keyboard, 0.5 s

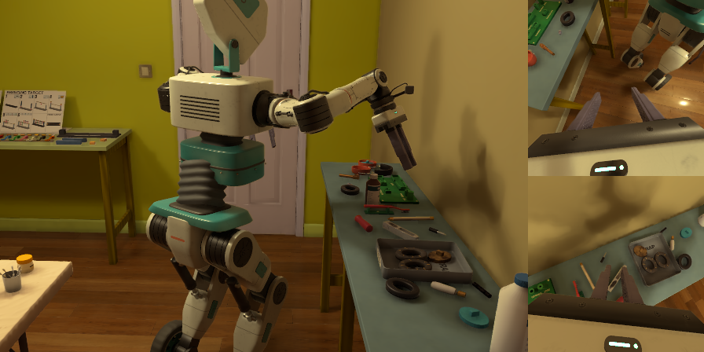R 420 394 1386, 40 87 -27, -57 1 -82, 24. L 4 513 2089, 20 82 -54, -94 0 -33, 72. Base. Camera 608, 0 30 95, 100 -1 0

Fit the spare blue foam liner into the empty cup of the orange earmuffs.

R> d5 f26 s111 e10
